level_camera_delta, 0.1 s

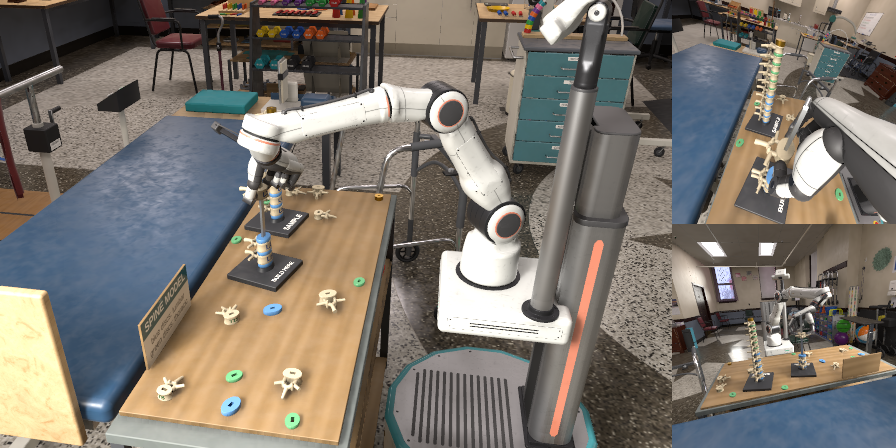R -191 660 1376, -30 93 20, 44 -5 89, 26, tips 23 34 155, 24 98 156, 9 64 90, -14 60 80, -31 59 72. Base. Camera 903, 0 48 88, 100 0 0

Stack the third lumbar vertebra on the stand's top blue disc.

R501550499500500500485t500506499i501495498m500500500r500500500l501500500 B500500500
